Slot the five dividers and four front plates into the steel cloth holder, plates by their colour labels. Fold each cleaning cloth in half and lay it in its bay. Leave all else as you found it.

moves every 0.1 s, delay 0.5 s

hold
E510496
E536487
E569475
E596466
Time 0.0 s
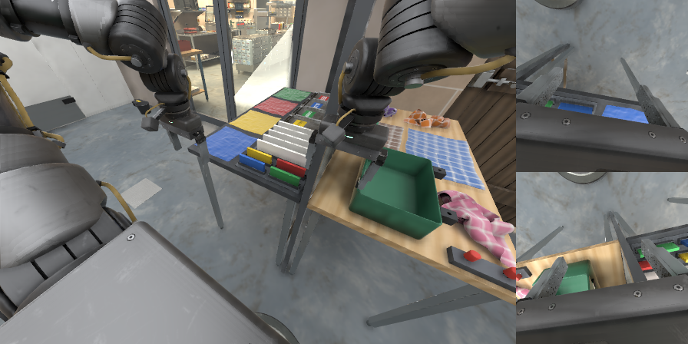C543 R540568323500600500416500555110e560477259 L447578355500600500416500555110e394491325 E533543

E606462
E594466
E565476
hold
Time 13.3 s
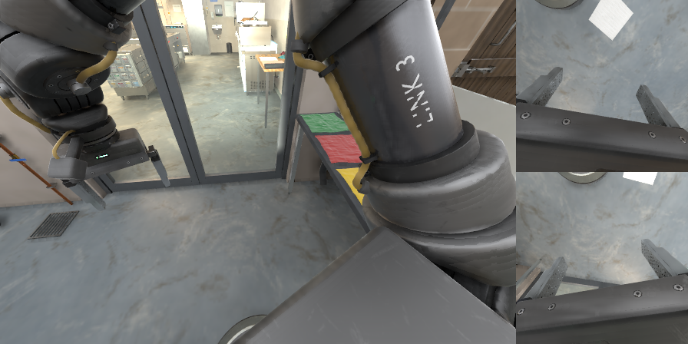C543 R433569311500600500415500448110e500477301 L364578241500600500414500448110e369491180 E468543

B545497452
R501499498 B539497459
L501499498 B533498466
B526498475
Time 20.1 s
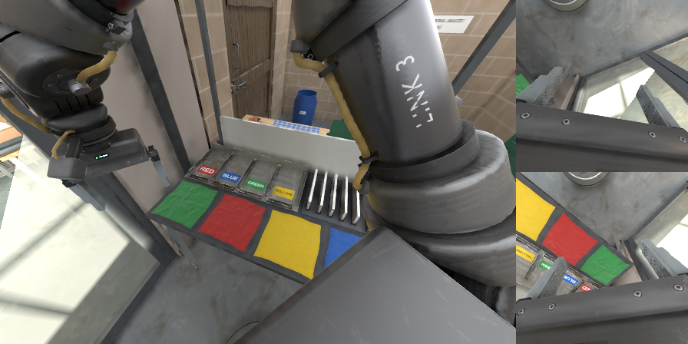C543 R433569311500600500415500448110e499477300 L364578241500600500414500448110e369491179 E468543

R496502505 L497502504 B540501549
L495503507 B549502561
R494503506 B556503571
B561504577
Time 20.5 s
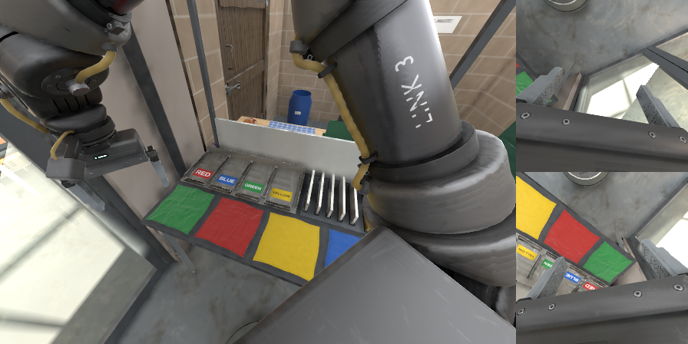C542 R432568311500600500415500448110e498478302 L364577241500600500414500448110e367492181 E468543

R499499495 L499500495 B563505581
B563506581
R500499497 B562505577
B558505568
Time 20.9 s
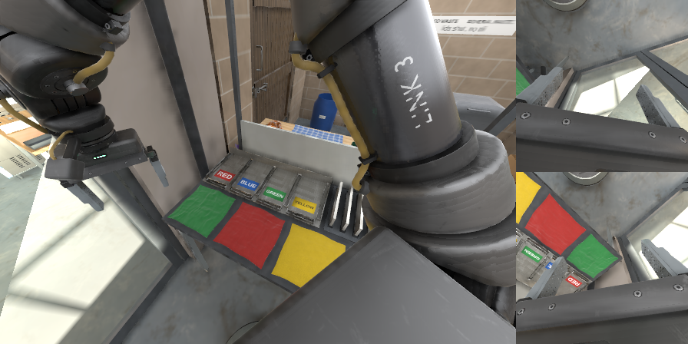C543 R432569311500600500415500448110e498478299 L364577240500600500414500448110e368492178 E468543

B550504560
B541503549
L502498497 B531503535
R504497495 L503498496 B520502521
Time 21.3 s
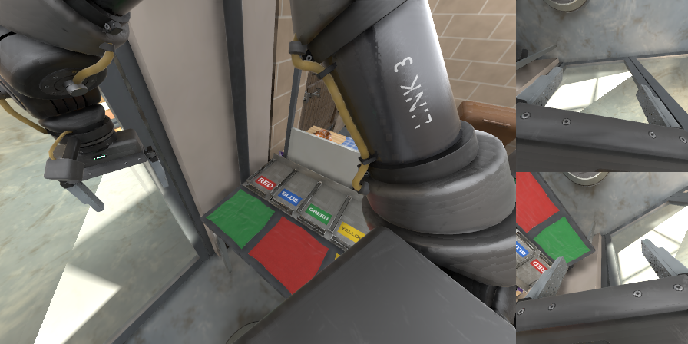C543 R432568311500600500415500448110e498478301 L364577240500600500414500448110e368492179 E468543

B508502507
R505498499 L504498499
hold
hold
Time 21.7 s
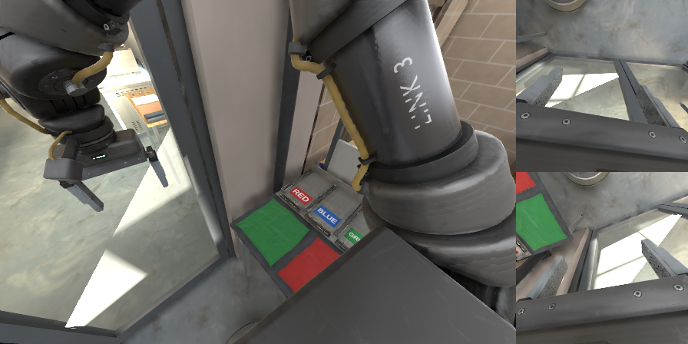C543 R432569310500600500415500448110e500478299 L364578240500600500414500448110e370492178 E468543

hold
hold
R503502503500504500500 B500500500
R511504507499510500500
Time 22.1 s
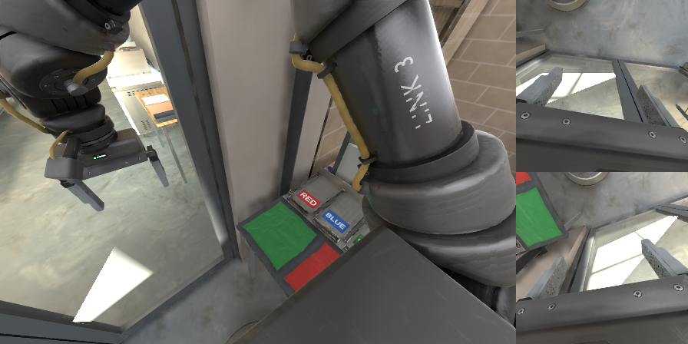C543 R432568311500600500415500448110e499478300 L364577240500600500414500448110e368492179 E468543

R521506513499517500500
R528509518499522500500
R530511522499526500500
R531512522498528500500e525504533
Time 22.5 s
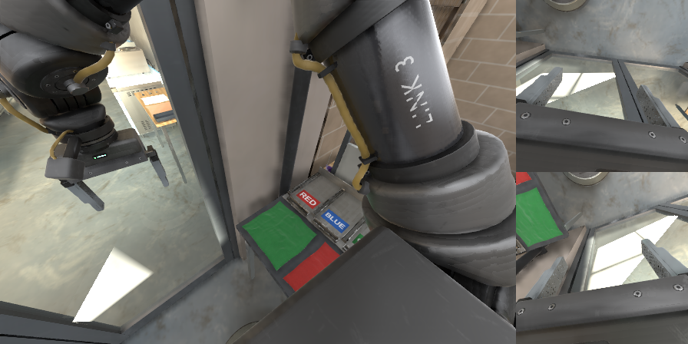C543 R433569311500600500413500450110e500477301 L364578240500600500414500448110e369492179 E468543

R531512522498529500500e527508537
R531511522498529500500
R532511522499529500500
R533512522499529499500e528510529
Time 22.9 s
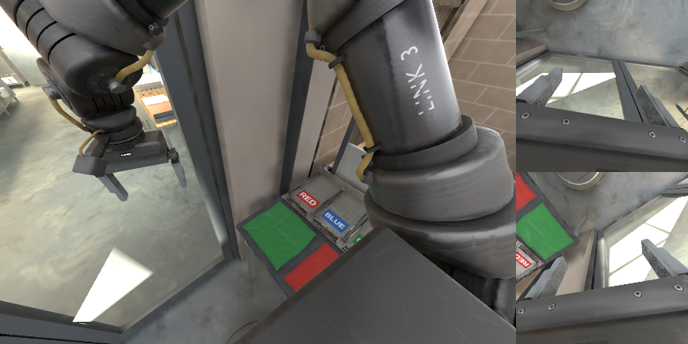C543 R443572318500600498402499478110e506477310 L364577240500600500414500448110e368492179 E468543

R532512521498529499500e530515532
R532513522498529500500
R532513522499529501500e534516527
R532513521499528501500e535518526
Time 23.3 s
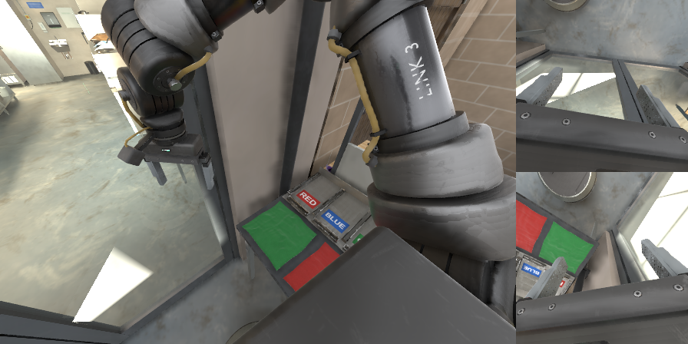C543 R456577327498600496402499521110e519480324 L364578240500600500414500448110e369492179 E468543

R533514521499529501500e535518523
R533514521500528501500e535520521
R533514520500528501500e536523520
R533515521500529501500
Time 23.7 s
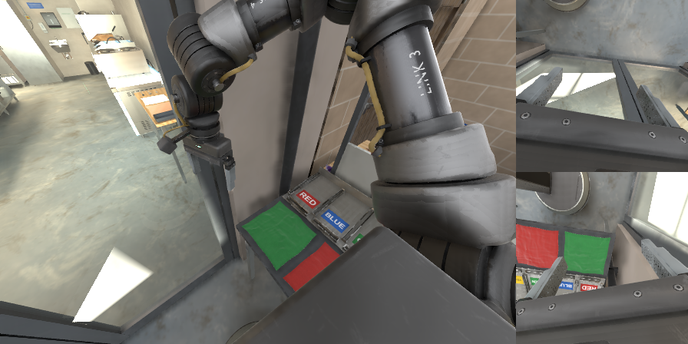C543 R470583336496600495420500560110e532487336 L364577240500600500414500448110e369492179 E468543

R532515521500529501500e536522513
R533514521499529501500e538525513
R533514520499529501500
R534515520500529501500
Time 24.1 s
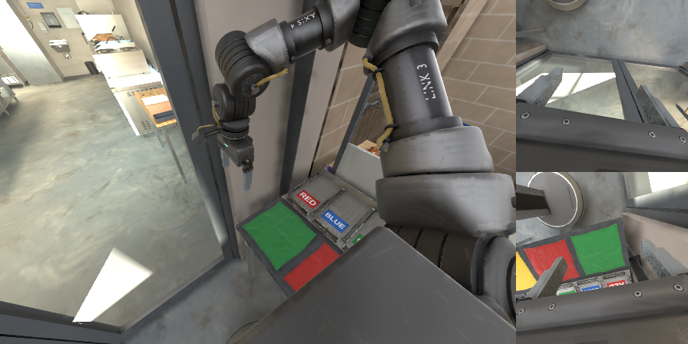C543 R484589346492600496452499588110e548496346 L364578240500600500414500448110e368492179 E468543

R534516520500528501500e536526505
R534516520501528501500e536528504
R535517520501529501500e534523500
R535518519502529501500e531518497
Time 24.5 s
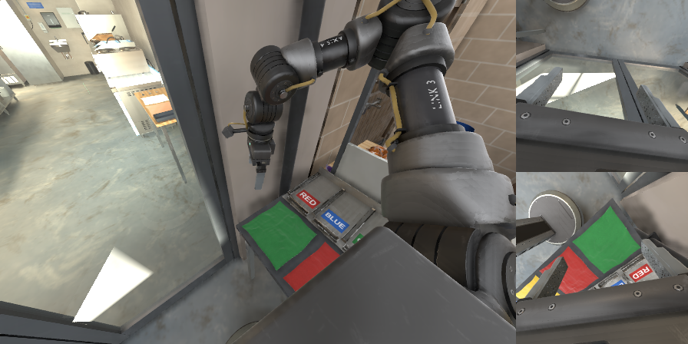C543 R498595354489599499494500600110e564505351 L364578240500600500414500448110e368492179 E468543

R536518518502529501500e530518495
R536518518502529501500e529518494
R536518518501529501500e527518494
R536518518501528501500e525517493
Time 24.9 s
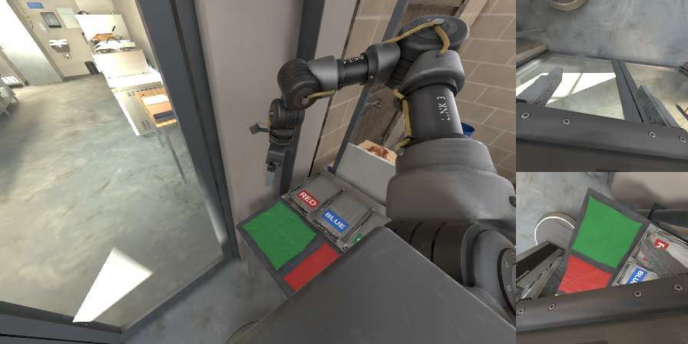C543 R513602363488599505536500593110e579516352 L364577240500600500414500448110e368492179 E468543

R537519518501528501500
R537519519502529501500
R537518518502529500500
R536518517502529500500
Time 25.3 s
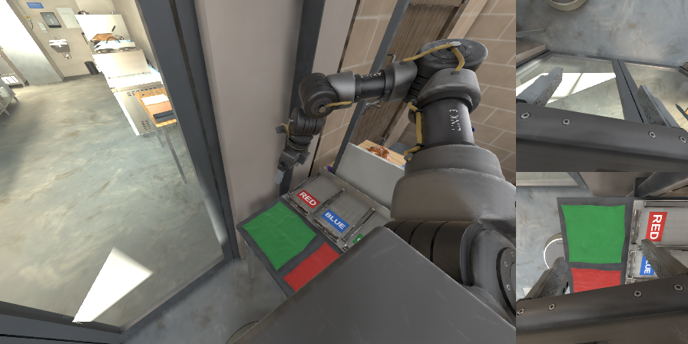C543 R528610371490599512571499570110e592524350 L364577240500600500414500448110e368492179 E468543

R538520516502529500500e517522493
R539520516502529500500e515520493
R539521516502529499500
R539521516502529499500
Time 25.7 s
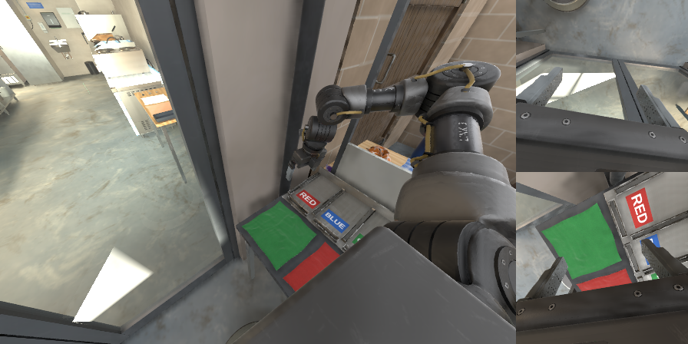C543 R544618378494598517594500534110e601531346 L364577240500600500414500448110e368492179 E468543

R538521515502528499500
R538520515502528499500e506515497
R538520514502529499500
R538520514502528499500
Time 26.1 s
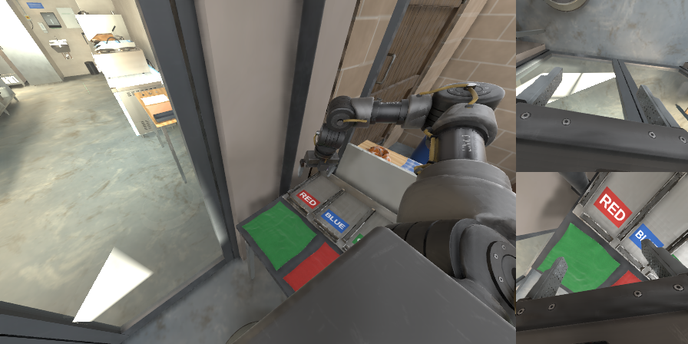C543 R560627385503598520600499492110e608539343 L364577240500600500414500448110e368492179 E468543

R537520514502527499500
R534518512502525499500
R525513509502519499500
R517509506501513500500
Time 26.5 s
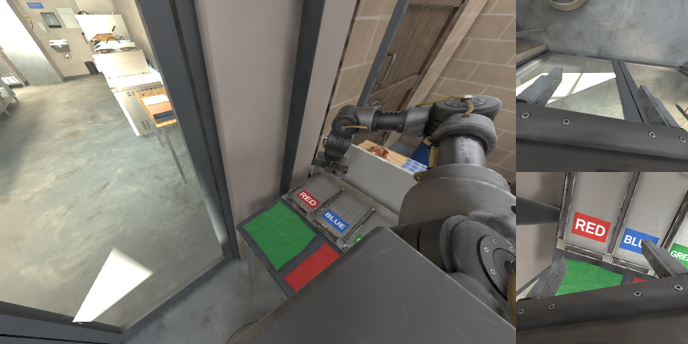C543 R577635391512598519587499451110e610545342 L364577240500600500414500448110e368492179 E468543

R508504503501506500500
R503501501
R500499500500500500500
hold
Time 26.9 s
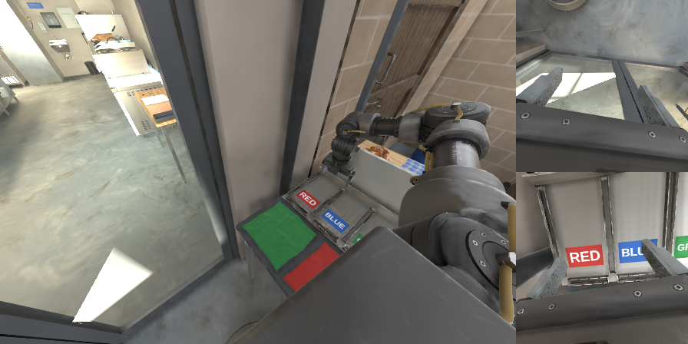C543 R591643396519597515564499423110e609548343 L364577240500600500414500448110e368492179 E468543

hold
R503501493
R508501485
R514501474
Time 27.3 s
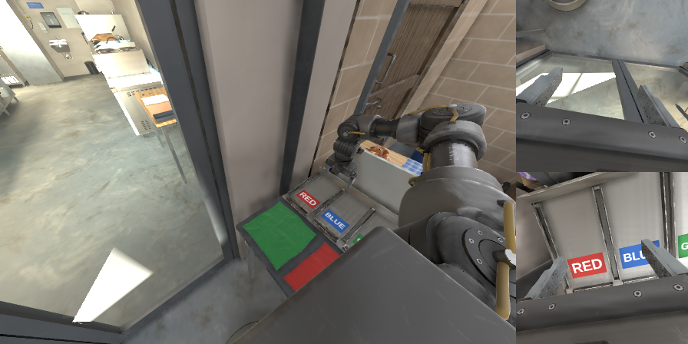C543 R593644397520597515560500420110e609549343 L364577240500600500414500448110e368492179 E468543

R519501465
R523502459
R523502457
R523502456
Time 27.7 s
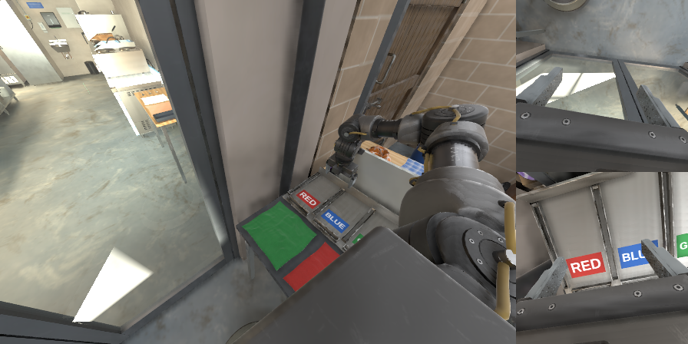C543 R594644394520597514560500420110e612549341 L364577240500600500414500448110e369492179 E468543

R523502456e528509459
R524503456e524503458
R524502456e522496458
R522501459e519491460
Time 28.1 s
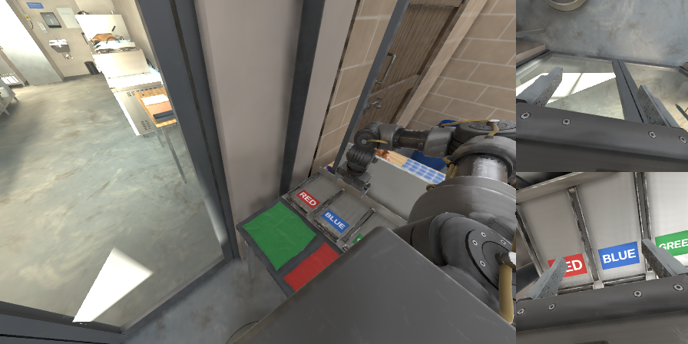C543 R603645378520597515560500420110e625554327 L364577240500600500414500448110e368492179 E468543

R521501462e515493461
R516501471e512497468
R510502481e507500478
R505502490
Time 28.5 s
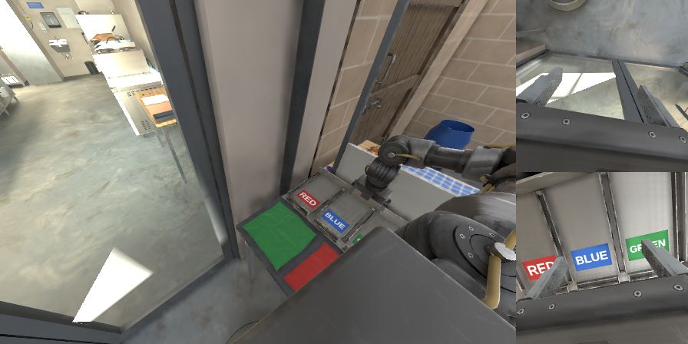C543 R613646360520597515560500420110e636556308 L364578240500600500414500448110e368492179 E468543

hold
hold
hold
R505498495500500500497
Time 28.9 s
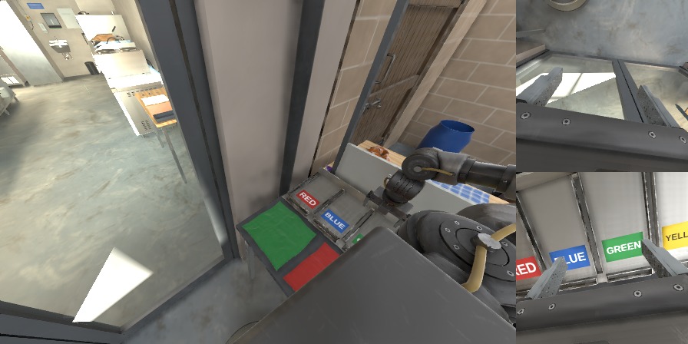C543 R620647347520597515560500420110e641554295 L364577240500600500414500448110e368492180 E468543

R512496490500500500488
R520494482
R526493477500500500483
R531491473e507497455
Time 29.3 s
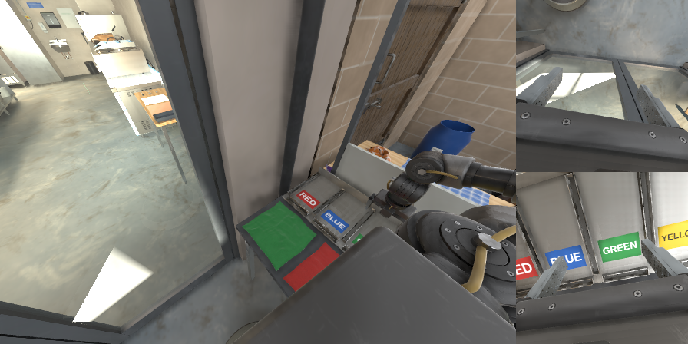C543 R620647346520597515560500420110e641554293 L364578240500600500414500448110e368492179 E468543

R533490471500500500491e504499452
R534490470
R534491471500500500490
R534491471
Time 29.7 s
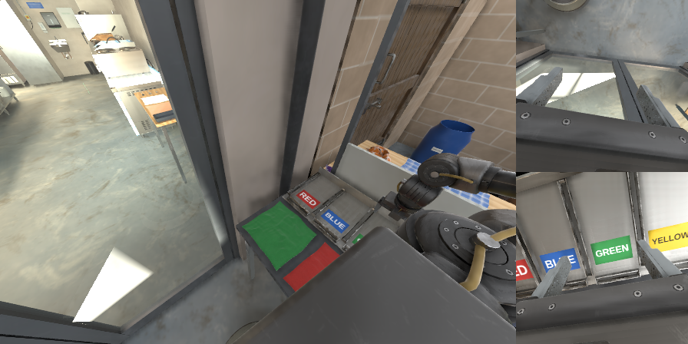C543 R628645339520597515560500420089e643552282 L364578240500600500414500448110e368492179 E468543

R534490471500500499491e495493460
R534490471e494495463
R534490471500501500491e493494466
R534491470e493492472
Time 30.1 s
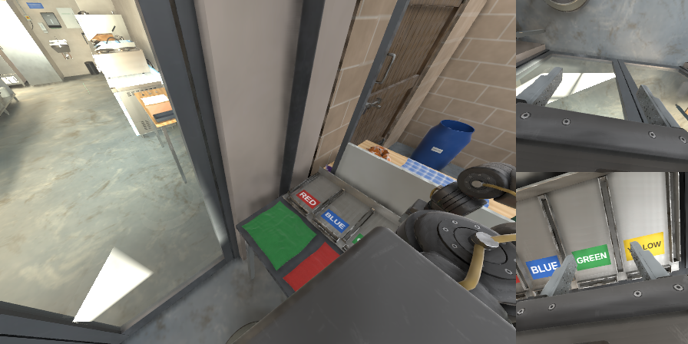C543 R642640327520597515560500420070e644550263 L364577240500600500414500448110e368492179 E468543

R533491471500500500491e493495475
R532491473
R529492475500500500497
R523494480
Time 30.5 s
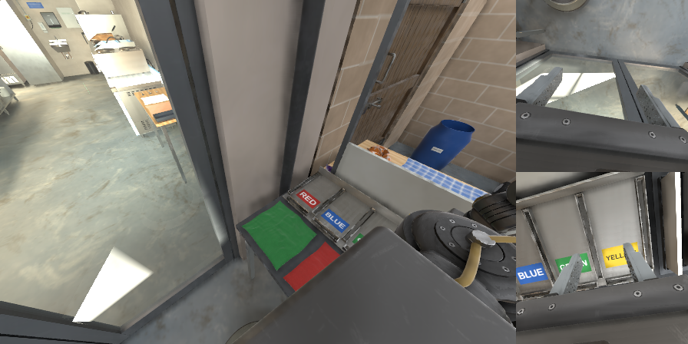C543 R657636314520597515560500420052e642547247 L364577240500600500414500448110e369491179 E468543

R516495487
R508498494
hold
hold
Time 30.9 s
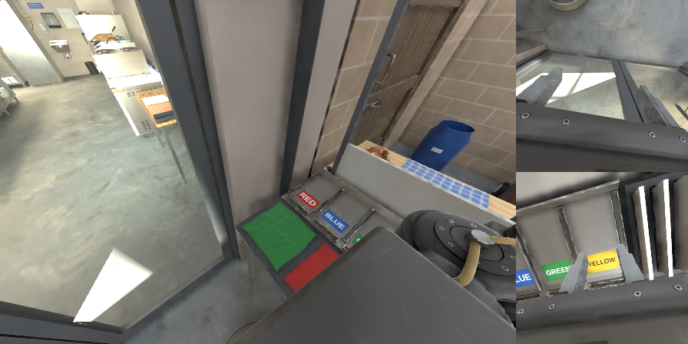C543 R670633303520597515560500420040e639545238 L364578240500600500414500448110e368492179 E468543

hold
R501505497
R503511493499500501500
R507519489498500502500
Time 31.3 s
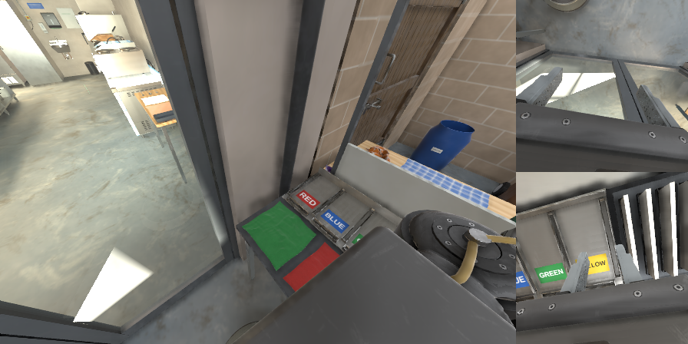C543 R674632299520597515560500420040e638544236 L364578240500600500414500448110e368492179 E468543

R509526486498500503497
R511530483498500504500
R512532481497499504500
R511533481497499504500
R510533482497500504500
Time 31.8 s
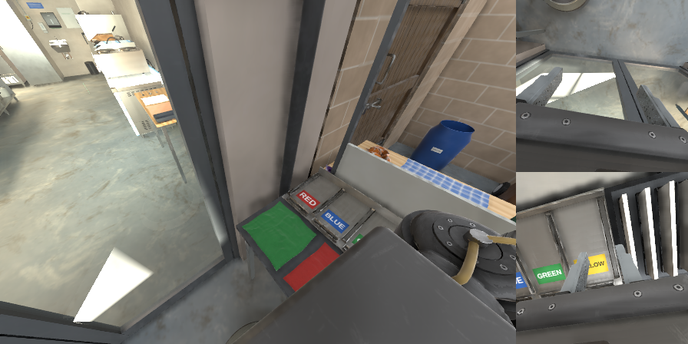C543 R675635297519597514560500420040e638546236 L364578240500600500414500448110e368492179 E468543

R510533484497500503500
R508535487497500502500
R505538492
R503538496
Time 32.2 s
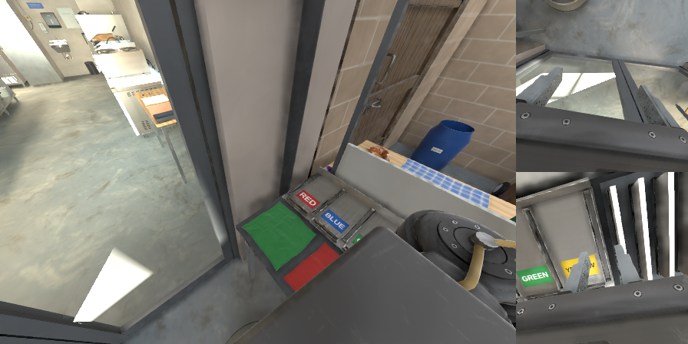C543 R680648290513599510560500420037e639553239 L364578240500600500414500448110e368492179 E468543

R501536499500500500500
R500533500
R500525500
R500517500
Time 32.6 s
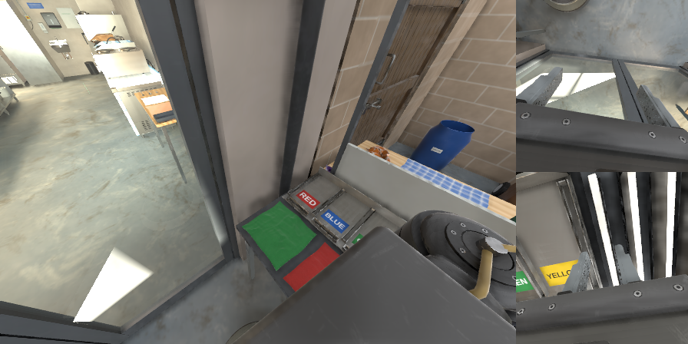C543 R683663283508599506560500420037e640563243 L364578240500600500414500448110e368492179 E468543

R500508500
hold
hold
R500500499500500500463
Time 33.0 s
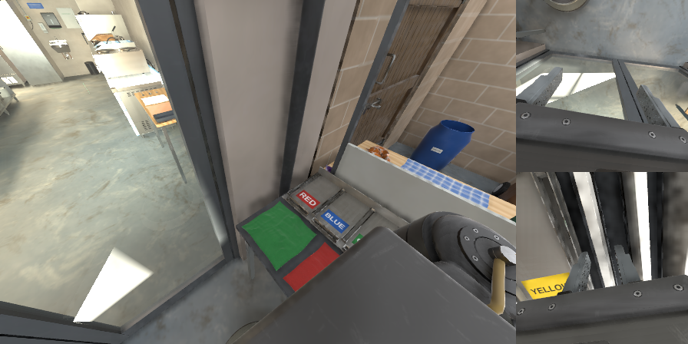C543 R684678283508599506560500420037e639573248 L364578240500600500414500448110e368492179 E468543

hold
R500500500
hold
hold
hold
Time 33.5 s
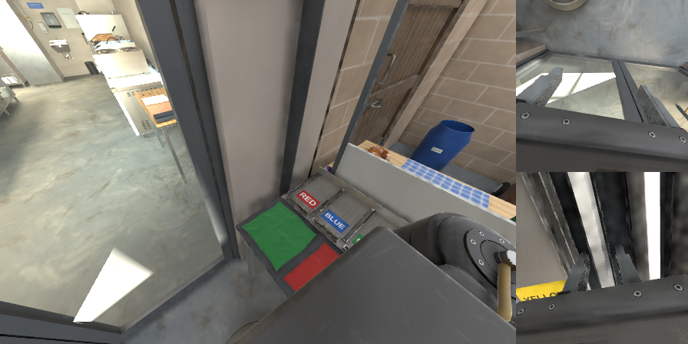C543 R684681283508599506560500420037e639575249 L364578240500600500414500448110e368492179 E468543

hold
hold
R499494500
R499486500
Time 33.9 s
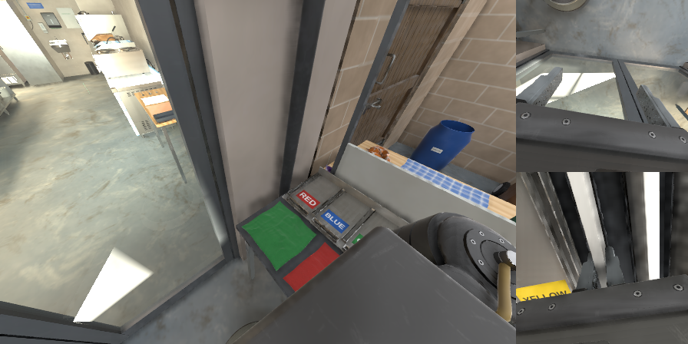C543 R684681283508599506560500420011e639575249 L364578240500600500414500448110e368492179 E468543

R499477500
R497472503
R488475515
R479483528
R472492538
R471498541
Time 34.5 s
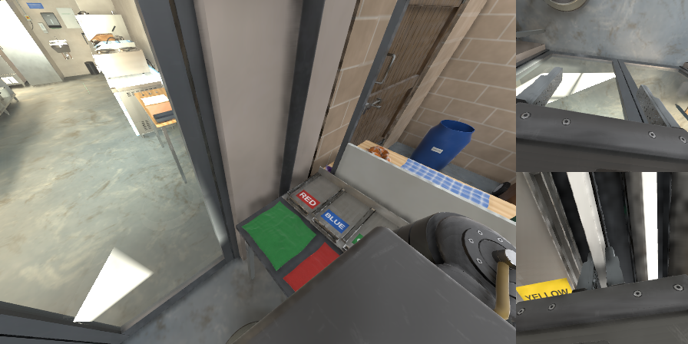C543 R684678283508599506560500420011e639570247 L364578240500600500414500448110e368492179 E468543

R470500542e503509519
R469499542
R469499540
R469499540
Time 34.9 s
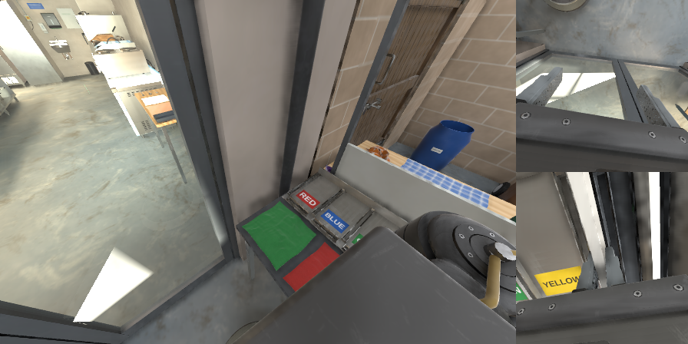C543 R678669291509599506560500420011e641565248 L364578240500600500414500448110e368492180 E468543

R469499541
R469499542e500509532
R469500542
R469500541
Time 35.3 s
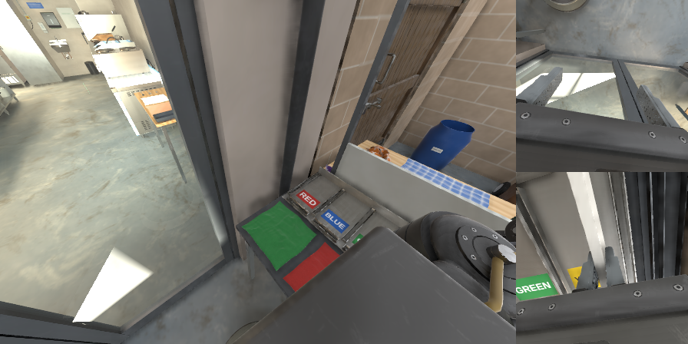C543 R665668308509599506560500420011e642567256 L364577240500600500414500448110e368491179 E468543

R470499540
R469498541e494505543
R469499541
R470499540
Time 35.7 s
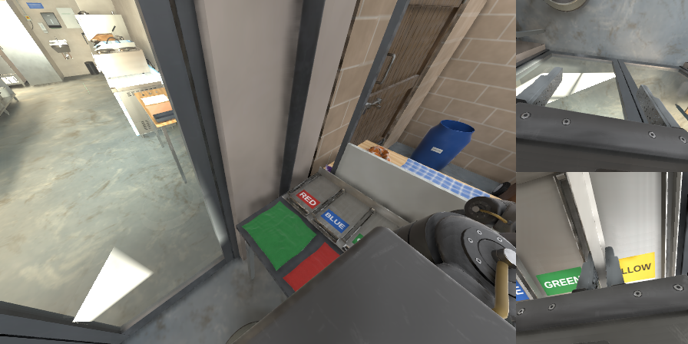C543 R652669326509599506560500420011e642571270 L364578240500600500414500448110e368492179 E468543

R474499536
R478499530e490495535
R481498527e489478539
R477497531e482462553
